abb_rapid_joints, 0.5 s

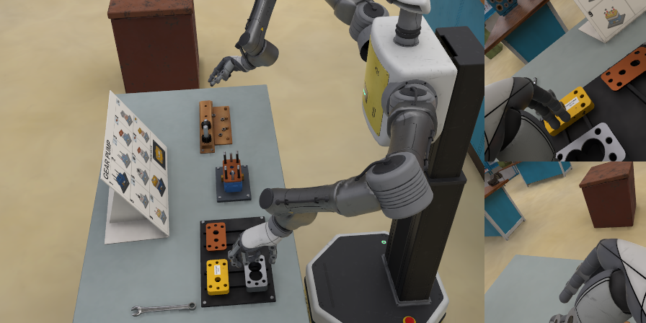R joints 96 78 -119 126 -154 68 17, 599 -378 158, 76 28 -59, 20 -96 -21, 8, tips 16 34 135, 16 68 135, 7 47 80, -11 44 71. L joints 91 90 -118 121 -138 35 -101, 503 387 86, 0 0 -100, -100 0 0, 72, tips 11 -7 134, 26 -95 135, 6 -95 135, -11 -43 71. Torso joints 765. Base. Camera 555 1336 1279, -2 -75 -66, -100 6 -3
T_ROB_R: MoveAbsJ [96.0,78.1,-119.0,125.9,-154.0,68.1,16.5], vmax, fine, tool0;
T_ROB_R: g_MoveTo 7.8;
T_ROB_R: Set_thumb [15.7,33.6,134.6];
T_ROB_R: Set_index [16.4,68.2,135.2];
T_ROB_R: Set_middle [6.7,47.1,79.9];
T_ROB_R: Set_ring [-10.7,43.7,71.2];
T_ROB_L: MoveAbsJ [91.0,90.4,-117.9,121.1,-137.8,35.4,-101.3], vmax, fine, tool0;
T_ROB_L: g_MoveTo 72.2;
T_ROB_L: Set_thumb [11.4,-6.7,134.1];
T_ROB_L: Set_index [25.7,-95.2,135.3];
T_ROB_L: Set_middle [6.4,-95.1,135.4];
T_ROB_L: Set_ring [-10.8,-43.2,71.3];
Set_torso [765.0];
Set_base [0.0,0.0,0.0];

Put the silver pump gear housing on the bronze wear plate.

T_ROB_R: g_MoveTo 7.9;
T_ROB_R: Set_thumb [15.6,33.5,134.2];
T_ROB_R: Set_index [16.2,68.6,135.9];
T_ROB_R: Set_middle [6.2,47.3,79.6];
T_ROB_R: Set_ring [-10.7,43.7,71.0];
T_ROB_L: MoveAbsJ [82.9,86.7,-114.5,119.6,-146.8,35.8,-93.5], vmax, fine, tool0;
T_ROB_L: g_MoveTo 72.4;
T_ROB_L: Set_thumb [11.7,-7.0,134.1];
T_ROB_L: Set_index [25.7,-94.8,135.3];
T_ROB_L: Set_middle [6.4,-94.8,135.4];
T_ROB_L: Set_ring [-10.8,-43.5,71.4];
